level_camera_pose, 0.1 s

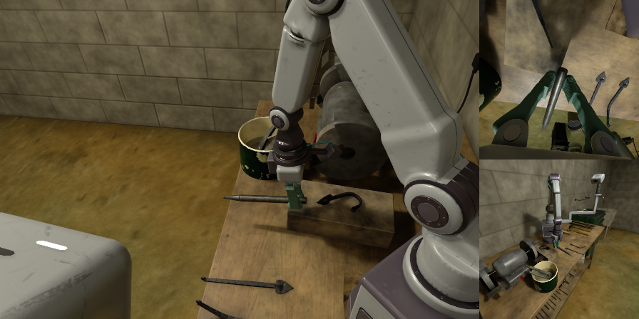R 84 581 498, 11 99 -5, -21 -2 -98, 14. Camera 698, -4 68 73, 100 6 0
R521645375511599495479498402014

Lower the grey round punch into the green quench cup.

R519639384525597494487497401000
